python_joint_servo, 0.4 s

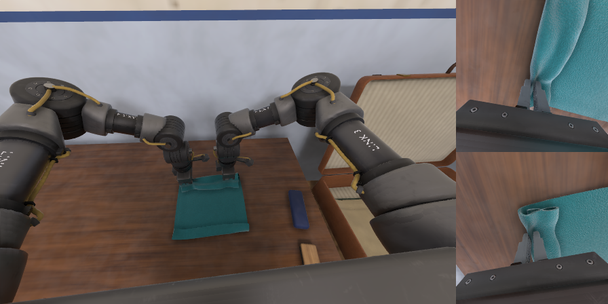R joints 93 3 -114 96 -65 -5 91, 493 -39 150, 10 1 -100, -100 -2 -10, 8. L joints 96 14 -119 106 -62 -7 91, 488 123 150, 9 0 -100, -100 -2 -9, 8. Torso joints 696. Base. Head -6 49. Camera 127 -8 730, 66 -7 -75, -10 -100 0
right.servo_j([1.624, 0.061, -1.993, 1.683, -1.141, -0.088, 1.588])
right.gripper.move(0.008)
left.servo_j([1.676, 0.250, -2.082, 1.850, -1.074, -0.125, 1.586])
left.gripper.move(0.008)
torso.move(0.696)
base.move(0.000, 0.000, 0.000)
head.move(-0.100, 0.851)

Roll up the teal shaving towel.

right.servo_j([1.627, 0.054, -1.997, 1.674, -1.146, -0.092, 1.587])
right.gripper.move(0.007)
left.servo_j([1.675, 0.249, -2.084, 1.849, -1.074, -0.138, 1.589])
left.gripper.move(0.005)
